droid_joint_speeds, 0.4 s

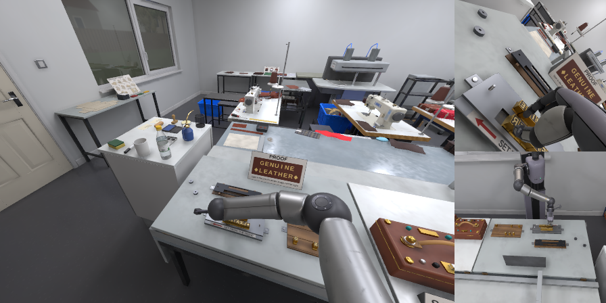R joints 96 16 61 90 -124 -69 108, 551 5 56, 0 -1 -100, 94 -33 0, 9, tips 14 24 105, 14 53 105, 5 38 52, -8 36 47. Torso joints 810. Base. Camera 140 -1 671, 82 0 -57, 0 -100 0

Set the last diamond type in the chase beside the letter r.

[0.22, 0.81, -0.14, 0.72, -0.22, 0.04, -0.07, 0.76, -0.001, -0.013, 0.000, -0.003, 0.015, 0.000, 0.000, -0.003, 0.016, 0.000, -0.003, 0.015, 0.002, 0.000, 0.000, 0.000]
